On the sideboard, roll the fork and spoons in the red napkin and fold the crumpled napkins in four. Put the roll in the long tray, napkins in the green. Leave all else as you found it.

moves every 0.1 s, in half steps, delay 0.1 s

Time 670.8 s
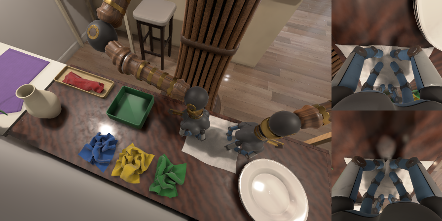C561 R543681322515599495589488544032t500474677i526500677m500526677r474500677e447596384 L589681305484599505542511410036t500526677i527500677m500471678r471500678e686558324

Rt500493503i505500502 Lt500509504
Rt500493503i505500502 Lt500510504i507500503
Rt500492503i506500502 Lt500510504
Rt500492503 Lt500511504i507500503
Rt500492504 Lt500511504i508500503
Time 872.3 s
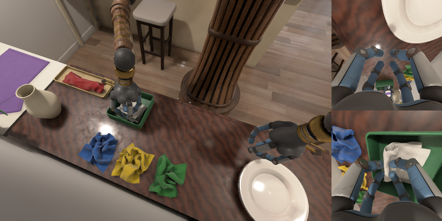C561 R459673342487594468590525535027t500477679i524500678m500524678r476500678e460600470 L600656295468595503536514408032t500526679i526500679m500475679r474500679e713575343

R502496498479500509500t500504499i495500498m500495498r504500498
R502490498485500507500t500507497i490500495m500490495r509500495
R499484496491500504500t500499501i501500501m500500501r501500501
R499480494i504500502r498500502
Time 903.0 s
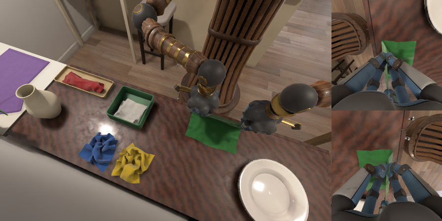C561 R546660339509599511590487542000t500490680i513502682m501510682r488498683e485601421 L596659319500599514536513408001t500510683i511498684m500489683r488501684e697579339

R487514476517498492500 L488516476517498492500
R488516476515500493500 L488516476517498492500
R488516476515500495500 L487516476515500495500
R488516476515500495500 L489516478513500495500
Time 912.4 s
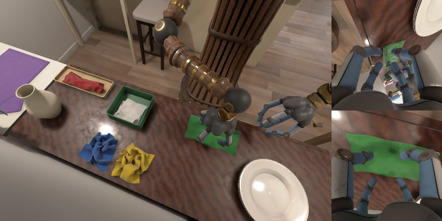C561 R562674318499600500555500416099t500441679i560500679m500560679r441500679e507608407 L619659320446583484531501405042t500531679i531500679m500469679r469500679e750600379

R513506505500522500500t500498500i503500500m500503500r497500500
R509508504500518500500t500496500i504500500m500504500r496500500
R507514505500510500500
R503516505
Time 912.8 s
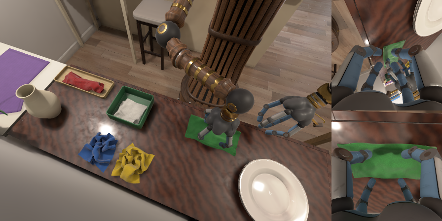C561 R566676319500600500541500409109t500436679i564500679m500564679r436500678e510611407 L619659320446583484531501405042t500531679i531500679m500469679r469500679e750600379

R501514504
R498512502 L498498502
R498510502
R498506502
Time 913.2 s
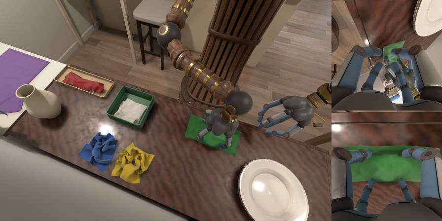C561 R566680319500600500540500408112t500434679i566500679m500566679r435500678e511613408 L619659320446583484531501405042t500531679i531500679m500469679r469500679e750600379

R498504502
R498504502
hold
Rm499501500
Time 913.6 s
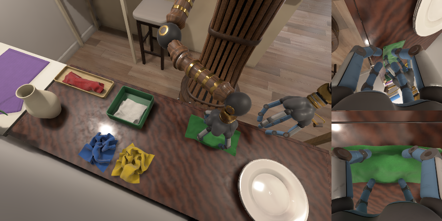C561 R566681319500600500540500408112t500434679i566500678m501565679r435500678e511613408 L619659320446583484531501405042t500531679i531500679m500469679r469500679e750600379

Rr499500501
Rm499502501
Rr498501501
hold
R498504502502498500500
R498504502502494500500
R498504502502488500500
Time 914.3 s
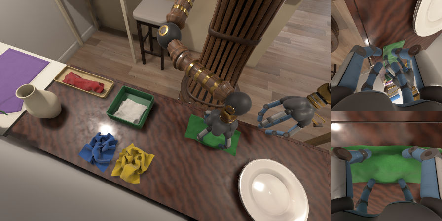C561 R566681319500600500540500408112t500434679i566500678m500566679r434500679e511613408 L619659320446583484531501405042t500531679i531500679m500469679r469500679e750600379

R498504502502482500500m500502500e498488492
R499504504502476500500r498501500
R499504504502472500500
R499502504502470500500m502502500
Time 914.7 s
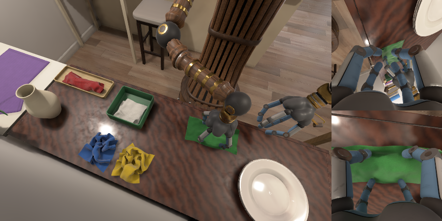C561 R566681319500600499551500414113t500434679i566500678m498567679r434500679e509611407 L619659320446583484530501405042t500531679i531500679m500469679r469500679e750600379

R499502504502472500500
R499502504502472500500m502501500
R499502504502470500500
R498502502502470500500r500501500
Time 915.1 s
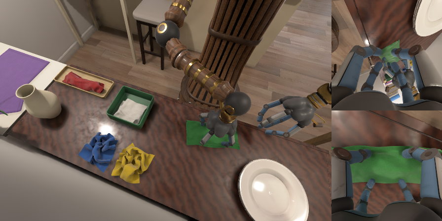C561 R566681319500600499569500427114t500434679i566500678m499568679r433500679e508610407 L619659320446583484531501405042t500531679i531500679m500469679r469500679e750600379

R498502502502472500500m502500501
R499502504500472500500m502499501
R499502504500472500500e496486493
R497502505502472500500
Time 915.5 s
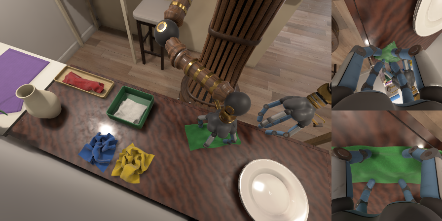C561 R566681319500600499583500444114t500434679i566500678m500567679r433500679e508609407 L619659320446583484531501405042t500531679i531500679m500469679r469500679e750600379

R497502505502472502500
R499502506502470502500
R499504506502470500500m502499500
R499504504500472500500
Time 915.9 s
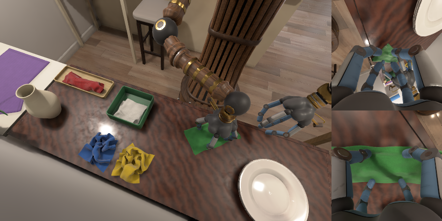C561 R566681319500600500593500463113t500434679i566500678m500567679r433500679e506606406 L619659320446583484531501405042t500531679i531500679m500469679r469500679e750600379

R499502504500472502500r500501501
R499502504502470502500
R499504506502470502500
R500504508500472500500r500501500
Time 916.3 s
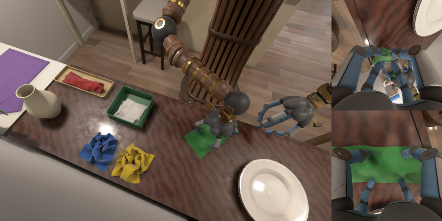C561 R565681319500600499598500481113t500434679i566500678m501566679r433500679e505605405 L619659320446583484531501405042t500531679i531500679m500469679r469500679e750600379

R500504508500472500500
R500502508502472502500e502486491
R501502506502470502500e504484489
R501504506500470502500m500501500
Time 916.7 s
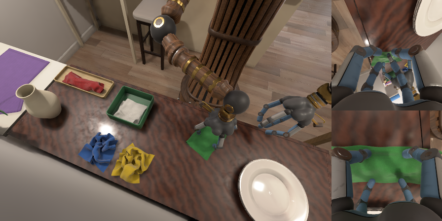C561 R565681320500600500600500505112t500434679i566500678m501566679r434500679e504603405 L619659320446583484531501405042t500531679i531500679m500469679r469500679e750600379

R502504510500472500500
R500502510502472500500
R501502512500474502500
R503502516500478502500
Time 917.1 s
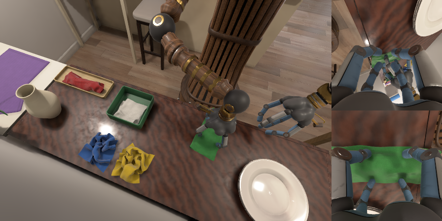C561 R566681321501600500597499526113t500434679i566500678m500566679r434500679e503602405 L619659320446583484531501405042t500531679i531500679m500469679r469500679e750600379

R504502520502484502500m501501501
R504502518500490502500
R501504514500494500500r501500501
Rr501500500
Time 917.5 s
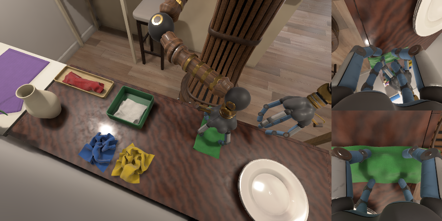C561 R567681324500600499593500538112t500434679i566500678m500566679r433500679e502602406 L619659320446583484531501405042t500531679i531500679m500469679r469500679e750600379

R499502504500498502500
hold
Rr501500500
Rm501502500
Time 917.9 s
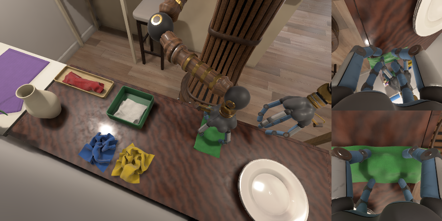C561 R567681324501600500592499539112t500434679i566500678m500566679r434500679e501602406 L619659320446583484531501405042t500531679i531500679m500469679r469500679e750600379

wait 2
R499498504 L499500504498500500500
R499492504 L497500507
R499484504 L497502513497502503500
R499476504t500502500i499500500m500498500r501500500 L496504517495502503500t500501500
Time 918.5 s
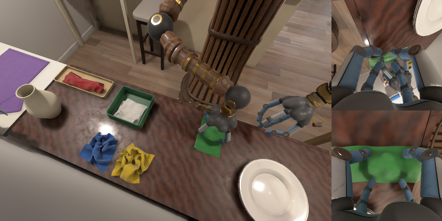C561 R567680325500600500592500539114t500434679i566500678m501567679r434500679e501602406 L618659321446582483530500405042t500531679i531500679m500469679r469500679e750600380

R500476510496498499500t500503500i496500500m499495500r505500500 L495506522495502503500
R502480518489498496500t500502500i498500500m499498500r502500500e473498518 L495506526493502506500
R500484527485498495500t500501500m499499500 L492508530493502508500
R501486533483496496500t500505499i494500499m500494499r506500499 L493508532492502508500
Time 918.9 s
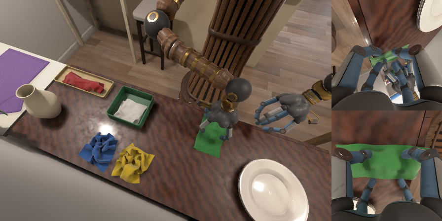C561 R568675327502600494592501540109t500436679i564500679m500564679r437500679e498600408 L617661325442579480529497404043t500531679i531500679m500469679r469500679e751604384

R503488532482496494500t500502500i498500500m500498500r502500500 L493510532491502506500
R503486532482498494500t500505500i496500500m500495500r505500500 L492510530491502506500t500501500i501500500m500499500r499500500
R501488531480498494500t500504500i496500500m500495500r503500500 L494510530493502506500
R501488531480496494500t500502500i497500500m500496500r504500500 L492510530493502508500
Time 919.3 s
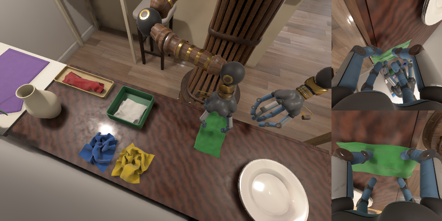C561 R568672333506598480591503542100t500440679i560500678m500560679r441500679e489604418 L616663332438575476527492404044t500532679i531500679m500469679r469500679e753610393

R503488532482496494500t500505499i492500499m500491498r509500498 L492510530492502508500
R503488532482498494500t500504500i497500500m500496500r504500500 L492510530491502506500
R503488532482498494500t500504501i496500501m500496501r504500501 L491510533493502506500
R501488533483496496500t500503501i497500501m500497501r503500501 L493512532493502506500i501500500m500499500r499500500
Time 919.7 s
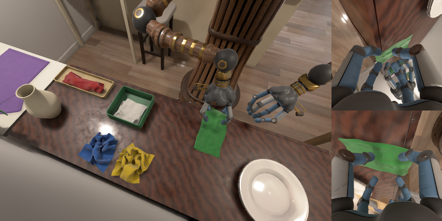C561 R569670340511593466590506543088t500445678i554500678m500553678r447500678e483609429 L614666338434570473527488404045t500532679i532500679m500468679r468500679e755615401

R501488531483496496500t500504500m500496500r504500500 L492512528492502508500
R503490530482498494500t500506500i495500500m500495500r505500500 L490512529492502508500
R503490532480498494500t500506500i495500500m500495500r504500500 L490512527491502506500
R503490532480496494500t500505500i495500500m500495500r505500500 L487514523491502504500
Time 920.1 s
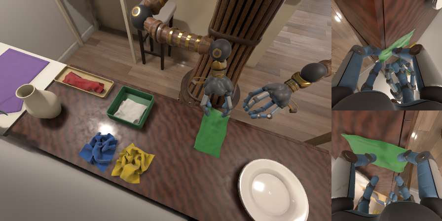C561 R570667346515587453589508544078t500451679i550500679m500549679r452500679e478613441 L612669344429564469526483405046t500532679i533500679m500467679r467500679e756619410

R503498532480496494500t500505500i495500500m500495500r504500500 L484518522493502504500e493514516
R505506530481494496500t500502499i498500499m500498499 L484520520493500504500e497504505
R507512529479494499500t500505498i493500498m500493498r507500498 L484520520491500506500e495508507
R509518533479494499500t500505500i496500500m500496500r504500500 L482520520491502506500e496512509
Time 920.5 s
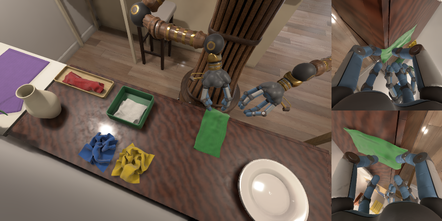C561 R571667352520578441588513546068t500456678i545500678m500544678r456500679e475619455 L609673348427559466526478406046t500532679i533500679m500467679r467500679e755622415

R509522533479492498500t500503501r504500500 L482518520491502504500e495508503
R511524530479492498500t500502501i498500501m500498501r503500501 L484518518493502504500e494506499
R511524530479492499500t500504500i496500500m500496500r504500500 L483518514493500504500e492510502
R511524530477492499500t500505500i496500500m500496500r504500500 L484516510493500504500
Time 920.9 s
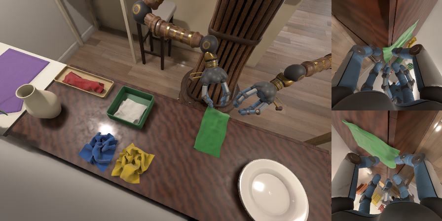C561 R574672358524567430585520548060t500461679i541500679m500540679r461500679e475624470 L605677352425554463526473407046t500532679i533500679m500467679r467500679e754624417

R509524531477492497500t500505500i496500500m500495500r505500500 L483514508
R508526527479494498500i496500500m500496500 L487514505498500500500
R505526513485496499500t500502500i496500500m500496500 L486512503498500500500
R505526503490498500500t500502499i498500499m500498499r502500499 L488510501498500500500e490508490
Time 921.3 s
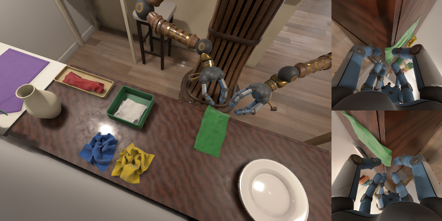C561 R576677363528555421583527549049t500466679i536500679m500535679r466500679e478629486 L601680353424552462526471408046t500532679i533500679m500467679r467500679e751628418

R502524498494500501500t500505498i494500497m500494497r507500497 L490508500498500500500e494500483
R499520496497500503500t500501500i499500500m500499500r501500500 L492506500e495500487
R500512498t500502499i496500499m500496499r504500499 L494504501e494502493
R500506500498500500500t500504499i494500498m500493498r506500498 L497502503498500500500e498502498
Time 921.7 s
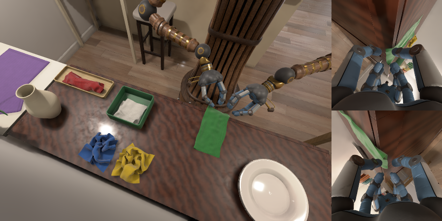C561 R576682362528552419582530548042t500469678i532500677m500531677r470500677e481633490 L599682353423551461526470408046t500532679i533500679m500467679r467500679e749629416

Rt500498501i501500501m500502501r497500501 Le500502498
Ri503500502
hold
hold
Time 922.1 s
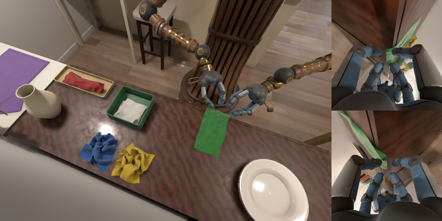C561 R576682362528551419582531548044t500468678i532500678m500531678r468500678e482634491 L599682353423551461526469409046t500532679i533500679m500467679r467500679e749629416

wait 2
R498500500
hold
R500498500
hold
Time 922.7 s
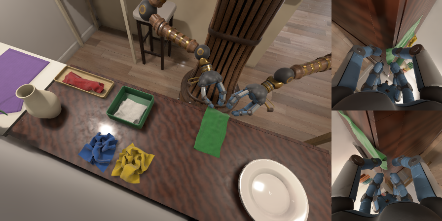C561 R576683362528551419582530548045t500467679i532500678m500532678r467500678e482633490 L599683353423551461526469409046t500532679i533500679m500467679r467500679e749629416

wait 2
R500500500t500499500i502500500m500502500r499500500
R499500496t500497500i504500500m500504500r497500500
R501498494t500496500r496500500
R500498492
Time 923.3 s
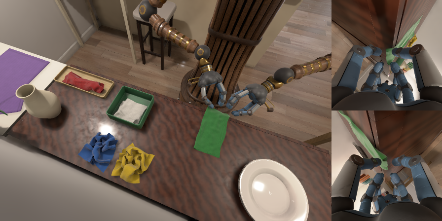C561 R576682361528551419582530548048t500466679i534500678m500534678r466500678e482634490 L599682353423551461526469409046t500532679i533500679m500467679r467500679e749629416

R498500492t500496500i504500500m500504500r496500500
R498500492
R497498488
R494498483
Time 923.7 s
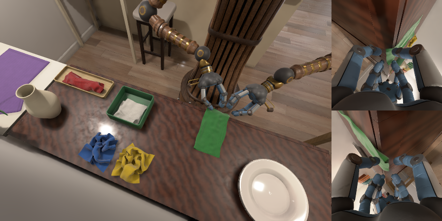C561 R576683359528551419582530548056t500462679i538500678m500538678r462500678e482634488 L599683353423551461526469409046t500532679i533500679m500467679r467500679e749629416

R492500481
R492498483
R495498487
R496498493t500502500i498500500m500498500r502500500
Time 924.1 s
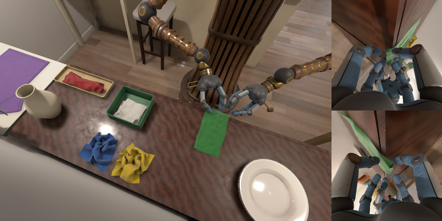C561 R574682355528551419582530548059t500461679i539500678m500539678r461500678e481633484 L599683353423551461526469409046t500532679i533500679m500467679r467500679e749629416

R496498499t500502499i497500499m500497499r503500499
R497496503t500505498i493500498m500493498r507500498
Rt500503501i497500501m500497501r503500501
R497496503t500500501i499500500m500499500r501500500
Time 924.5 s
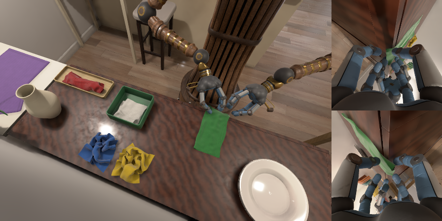C561 R574682354528551419582530548053t500463678i536500678m500536678r464500678e481632484 L599682353423551461526469409046t500532679i533500679m500467679r467500679e749629416

R497496505t500503499i495500498m500495498r505500498
R497496505t500503500i497500500m500497500r503500500
R497496505t500504500
Ri499500502m500499502r501500502
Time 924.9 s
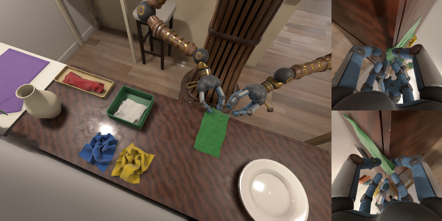C561 R573682354528551419582530548045t500467678i532500677m500532677r469500677e480632484 L599683353423551461526469409046t500532679i533500679m500467679r467500679e749629416

R497500505t500504501i497500501m500497501r503500501
R493500506t500504500i496500500m500496500r504500500
R493500508t500504500i495500500m500495500r505500500
R496502509t500505500i495500500m500495500r505500500
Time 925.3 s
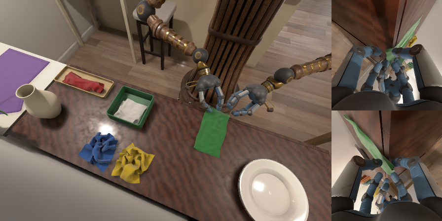C561 R572682355528551419582530548039t500471679i530500679m500530679r471500679e479631485 L599683353423551461526469409046t500532679i533500679m500467679r467500679e749629416

R495504507i495500500m500495500r505500500
R495504507t500505500i495500500m500495500r505500500
Rt500501500i499500500m500499500r501500500
Rt500504498i495500497m500495497r506500497
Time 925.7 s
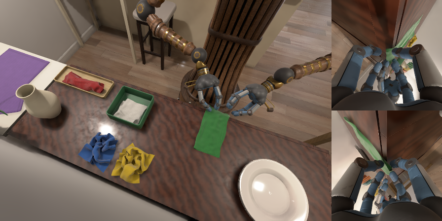C561 R571683356528551419582530548028t500476679i524500679m500524679r476500679e479631487 L599682353423551461526469409046t500532679i533500679m500467679r467500679e749629416

Rt500507497i490500495m500490495r510500495
Rt500508496i488500494m500488494r512500494
Ri492500496m500492496
hold
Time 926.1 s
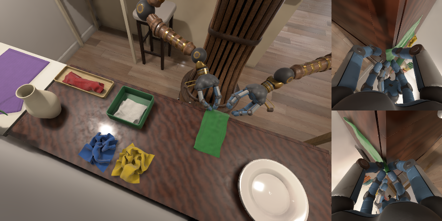C561 R571683356528551419582530548012t500483676i516500675m500515675r485500675e479631487 L599683353423551461526469409046t500532679i533500679m500467679r467500679e749629416

Rt500501500i497500499m501498499r501500500
hold
Rr501500500
Rm501497499
Rt500502499r502500499
hold
Ri496500499m501497499
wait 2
Ri496500498m501496498 L497500497500502502500
L496500491501504504500t500502500i501500500m500499500r499500500
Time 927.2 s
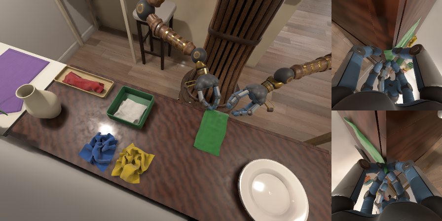C561 R571683356528551419582530548009t500485675i514500675m499514675r488500674e479631487 L598683353423551461526469408046t500532679i533500679m500467679r467500679e749629416

L492502483503508505500
L491504477503510505500i502500500m500498500r498500500
L487502478502510508500
L486500483502508508500
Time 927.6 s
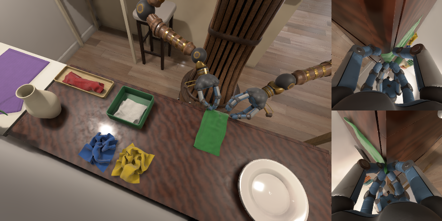C561 R571683356528551419582530548009t500485675i514500675m499513675r488500674e479631487 L597683349420549466522472407049t500534679i534500679m500466679r466500679e749625406

L484498491
L480496500
L479496507
L481496508
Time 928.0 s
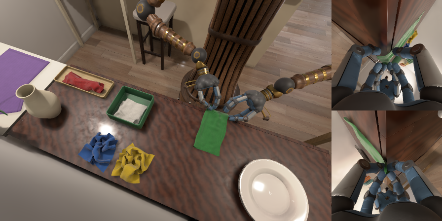C561 R571683356528551419582530548009t500485675i514500675m499513675r488499674e479631487 L593683347417546470520474406050t500534679i535500679m500465679r465500679e747623399

L481498508
L481498508m500501500r501500500e484516503
L484498510t500497499i495500498m500505498r505500498e486516503
L484498510t500498500i498500500m500503500r503500500e486514501
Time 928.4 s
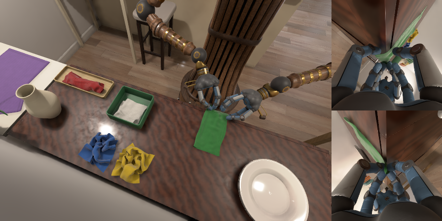C561 R571683356528551419582530548009t500485675i514500675m499513675r488499674e479631487 L588683349417546470520474406049t500534679i535500679m500466679r466500679e744626400

L486498509t500499500i499500500m500502500r502500500e488512501
L489496507t500497499i495500498m500505498r505500498e490508500
Lt500496500i496500500m500504500r504500500e496504499
L500496502t500497501i497500501
